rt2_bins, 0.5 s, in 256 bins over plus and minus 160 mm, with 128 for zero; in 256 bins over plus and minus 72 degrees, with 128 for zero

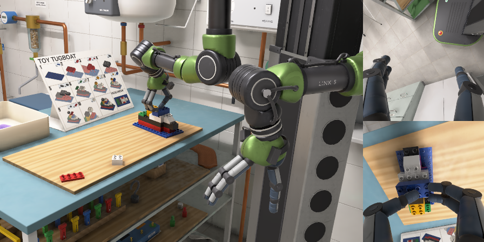R 155 -524 94, -1 0 -100, 86 51 -1, 15, tips 0 -16 127, 12 16 130, -12 16 130. L 148 222 139, 28 0 -96, -96 0 -28, 126, tips 0 75 145, 12 -74 147, -12 -74 147. Base. Camera 470 819 529, -28 -90 -32, -96 28 5

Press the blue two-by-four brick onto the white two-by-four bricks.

0 124 126 140 128 128 128 219 128 128 128 128 128 128 128 128 128 128 128 128 128 128 128 0 128 128 128 128 128 128 128 128 128 128 128 128
